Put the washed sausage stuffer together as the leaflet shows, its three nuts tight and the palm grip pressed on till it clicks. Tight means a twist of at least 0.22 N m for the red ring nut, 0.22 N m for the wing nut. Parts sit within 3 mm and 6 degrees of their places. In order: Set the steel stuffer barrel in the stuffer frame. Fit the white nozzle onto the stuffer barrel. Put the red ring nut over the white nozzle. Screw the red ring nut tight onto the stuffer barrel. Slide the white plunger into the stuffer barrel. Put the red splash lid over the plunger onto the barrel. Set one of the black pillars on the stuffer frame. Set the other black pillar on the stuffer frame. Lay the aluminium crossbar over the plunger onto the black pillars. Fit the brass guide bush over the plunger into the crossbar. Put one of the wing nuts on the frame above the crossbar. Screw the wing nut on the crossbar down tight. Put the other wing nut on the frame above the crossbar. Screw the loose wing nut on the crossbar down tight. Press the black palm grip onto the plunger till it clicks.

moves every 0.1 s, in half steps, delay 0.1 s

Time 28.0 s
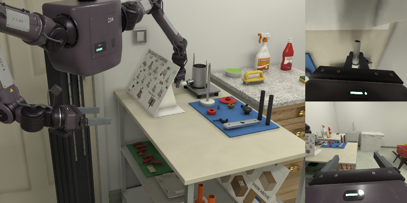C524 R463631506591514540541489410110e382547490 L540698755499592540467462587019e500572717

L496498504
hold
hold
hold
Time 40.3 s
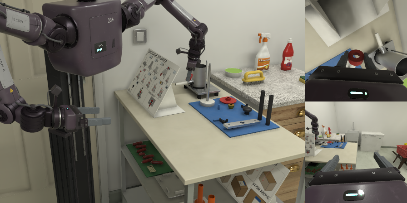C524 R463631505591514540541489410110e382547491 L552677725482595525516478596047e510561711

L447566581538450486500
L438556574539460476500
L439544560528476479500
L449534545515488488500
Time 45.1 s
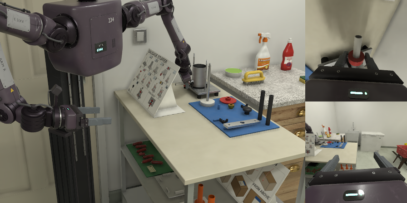C524 R463631506591514540541489410110e382547491 L554698763516581556469450581055e514573710

L506496501467500488500
L506494501458500483500
L508494499450500481496
L508492501454500481500
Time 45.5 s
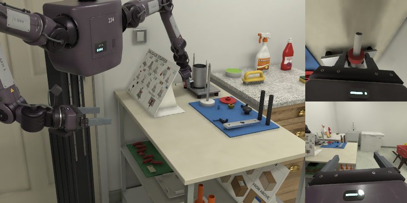C524 R463631505591514540541489410110e382547491 L556698763524591534465475591055e513569711

L506492501461502486500
L502496498477502492500
hold
hold
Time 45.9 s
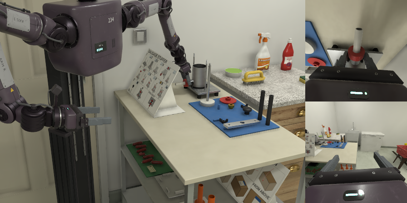C524 R463630506591514540541489410110e382547491 L557697763532594512465500594051e513572711

hold
hold
hold
hold
L495498506
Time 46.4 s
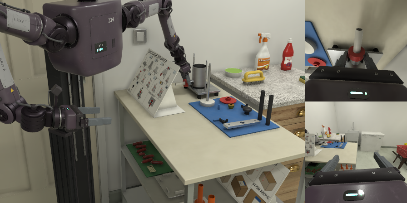C524 R463631505591514540541489410110e382547491 L557697763532594512465500594051e513572711

L495500510
L495516508
L495534506
L496544504
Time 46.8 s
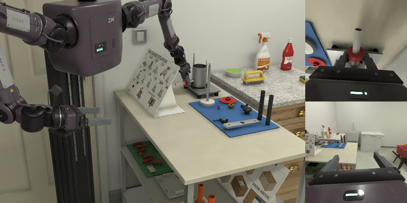C524 R463631505591514540541489410110e382547491 L557698763532594512465501594051e513575711

L496544504
L499526494
L504504484
L504478484
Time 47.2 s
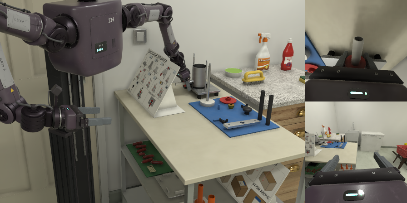C524 R463631506591515540541489410110e382547491 L557707763532594512465500594051e514583710

L501460492
L498452496
L498456498
L495472508
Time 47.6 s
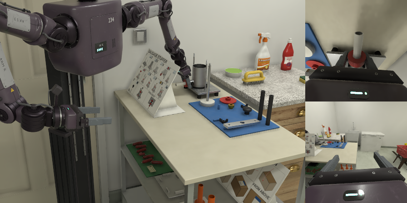C524 R463631506591514540541489410110e382547491 L557699761532594512465500594051e513572711

L490492517
L490518517
L495538508
L495544506
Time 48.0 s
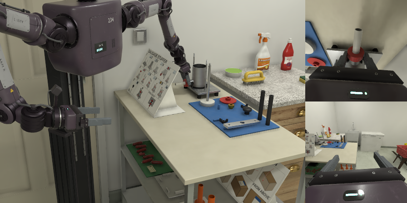C524 R463631505591514540541489410110e382547491 L557698763532594512465501594051e513575711

L496542502
L499526492
L504506482
L505478486
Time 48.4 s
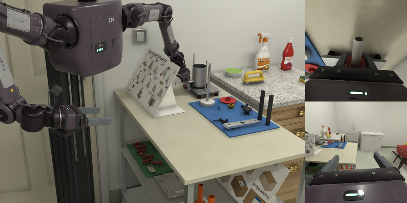C524 R463630506591514540541489410110e383547491 L557707762532594512465500594051e514582710

L501460492
L498452496
L498454498
L495472508
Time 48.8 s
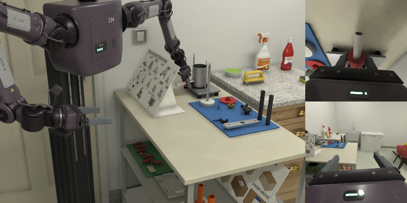C524 R463631506591514540541489410110e382547491 L557700761532594512465500594051e513574711

L490492517
L490518517
L495536510
L495544506
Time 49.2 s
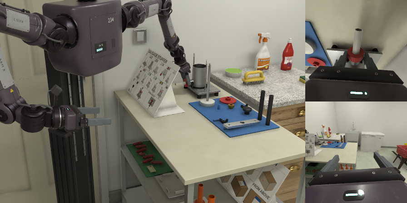C524 R463631505591514540541489410110e382547491 L557699763532594512465500594051e513577711

L496544502
L499528492
L504506482
L503478486
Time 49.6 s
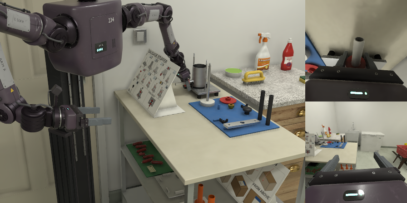C524 R463631506591514540541489410110e382547491 L557707763532594512465500594051e514583710

L501458492
L500452496
L498456498
L495472508
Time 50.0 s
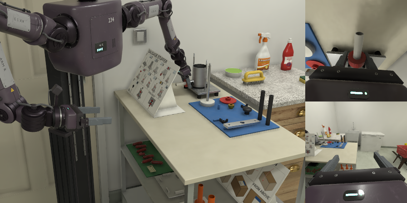C524 R463630506591514540541489410110e383547490 L557700761532594512465500594051e513574711

L490492517
L490518515
L493536507
L496544504
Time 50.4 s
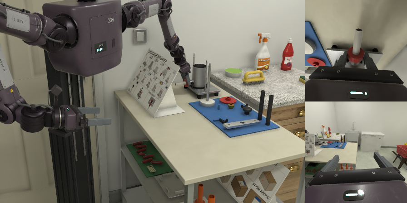C524 R463631505591514540541489410110e382547491 L557698763532594512465500594051e513575711

L498542502
L501526492
L504504484
L504478484
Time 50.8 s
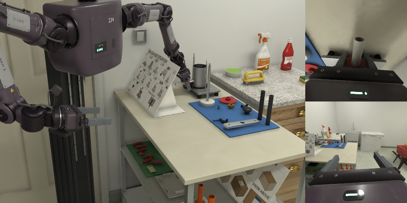C524 R463631506591514540541489410110e382547491 L557707763532594512465500594051e514583710

L501460492
L500452496
L498454498
L495470508
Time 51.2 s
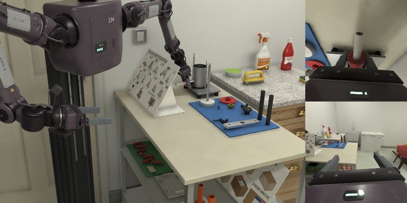C524 R463630506591514540541489410110e382547491 L557699761532594512465500594051e513572711

L490492517
L490518515
L495536508
L495544506
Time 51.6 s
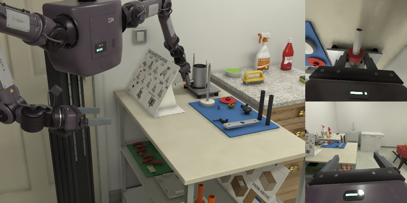C524 R463631505591514540541489410110e382547491 L557700763532594512465500594051e513577711

L496542502
L501526492
L504504482
L504478484
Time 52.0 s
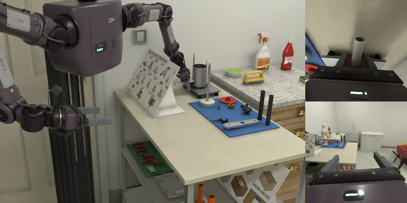C524 R463631506591514540541489410110e382547491 L557707763532594512465500594051e514583710

L501460492
L500452496500500500500
L498454496e485458508
L498470496
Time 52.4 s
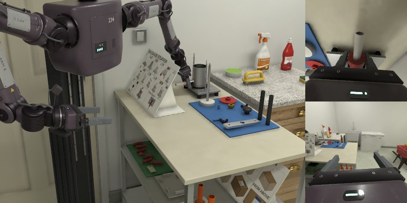C524 R463630506591514540541489410110e382547491 L557700761532594512465500594051e513575711

hold
hold
hold
L495500508
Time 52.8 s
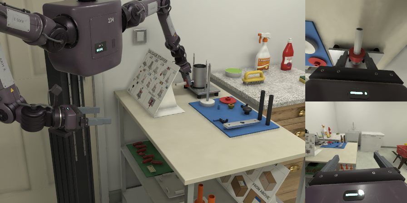C524 R463630506591514540541488410110e382547491 L557697761532594512465500594051e511571712

L490502517
L490518515
L495536506
L496546504
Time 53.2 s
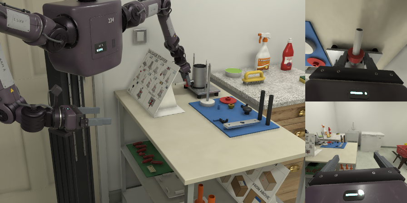C524 R463631505591514540541489410110e382547491 L557698763532594512465500594051e512574712

L496546502
L501528492
L504504482
L504478484
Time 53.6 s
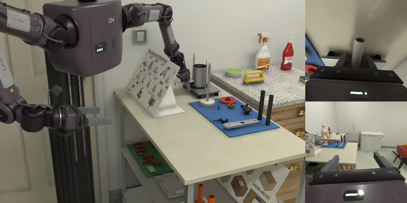C524 R463631506591515540541489410110e383547491 L557707763532594512465500594051e514583710

L501458492
L500450496
L498452498
L493470507
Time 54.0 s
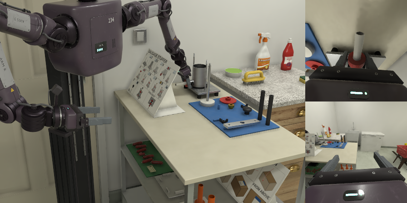C524 R463630506591514540541488410110e383547491 L557700761532594512464500593051e512575712

L490492517
L492518515
L495538508
L495546506
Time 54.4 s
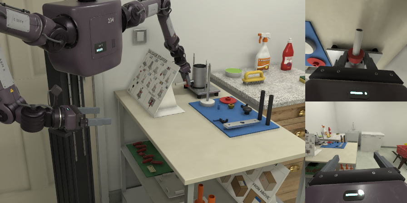C524 R463631505591514540541489410110e382547491 L557698763532594512465500594051e512574712

L496544504
L501526492
L504506482
L504478484
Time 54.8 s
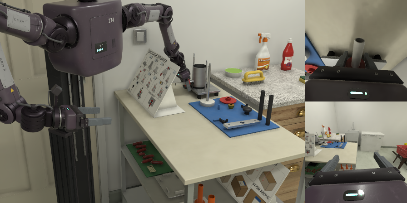C524 R463631506591514540541489410110e383547491 L557707763532594512465500594051e514583710

L501458492
L498450496
L498454496498500500505
L498474500490500495500
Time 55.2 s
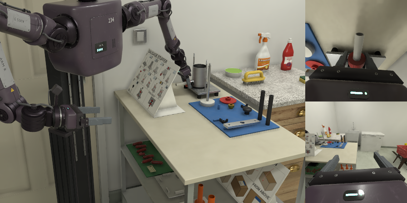C524 R463630506591514540541488410110e383547491 L557700761532594512465500593051e512574712

L500496504483500492500
L497508508481500492500
L497508508481502492500
L496504502486502495500
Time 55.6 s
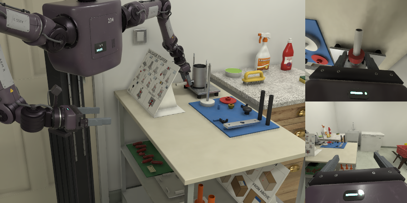C524 R463631505591514540541489410110e382547491 L558698762537593501465513593056e513582711

hold
hold
hold
hold
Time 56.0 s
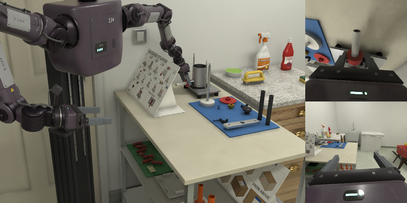C524 R463630506591515540541488410110e382547491 L557699762538593497466517592056e513585710

hold
hold
L498498500500500500481
hold
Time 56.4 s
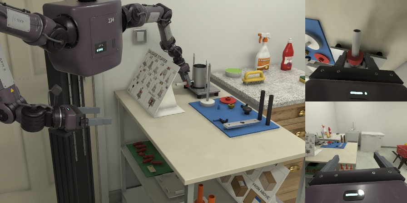C524 R463631506591514540541489410110e383547491 L557699762538593497466517592056e513584710

hold
L496498500
hold
hold
L498498502502500500500
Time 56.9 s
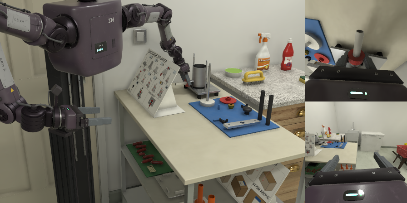C524 R463631506591514540541489410110e382547491 L558699762538593497466517592047e513585710

L497498506508500501500
L498498504515498506500
L498498504523498508500
L496498504529500511500
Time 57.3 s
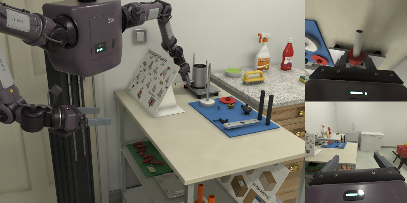C524 R463631505591514540541489410110e382547491 L557699762535594504465509593047e513580711

L496498504533500514500
L496498502535498514500
L496498502533500514500
L496498504533500514500
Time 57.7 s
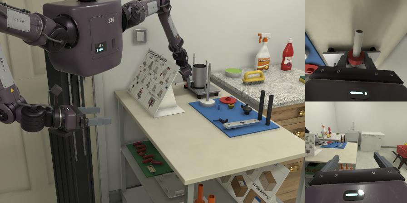C524 R463631506591514540541489410110e383547491 L557699763526592529465481592047e511571712

L496498502533500514500
L496496502531500513500
L498498502525500511500
L498498502519502508500
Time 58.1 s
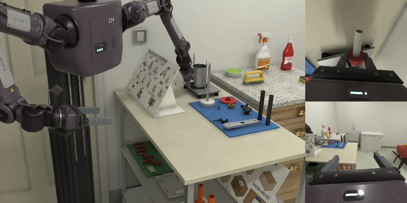C524 R463631506591514540541489410110e383547491 L557699764517584551468456584047e512573712

hold
L498498500502500502500
hold
hold
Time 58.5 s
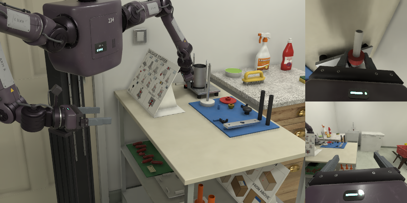C524 R463631506591514540541489410110e383547491 L557698764515581556469450581047e513575711

L498498500502500502500
L498498500508500503500
L498498500514500505500
L498496500517500508500
L498496500515502506500
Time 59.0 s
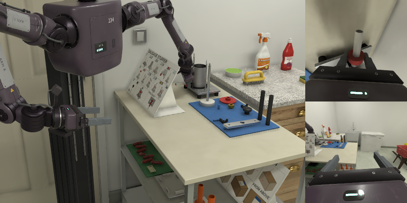C524 R463631506591514540541489410110e383547491 L557698764513578561470445578047e514577710

L498496500510502505500
hold
L498498500
hold
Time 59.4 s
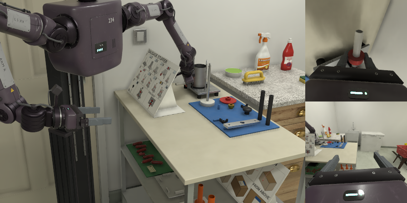C524 R463631506591514540541489410110e383547491 L557698764511574567472438573047e515579710

hold
L496498500506500503500
L496496500512500505500
L496496500514500505500
L496496502512500505500
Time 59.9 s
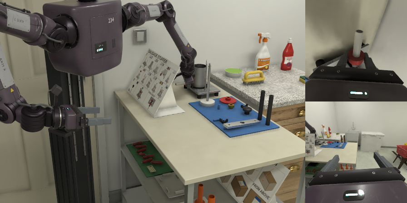C524 R463631506591515540541489410110e382547491 L557698764510570571473433569047e516582709

L498498500508500505500
L498498500
hold
hold
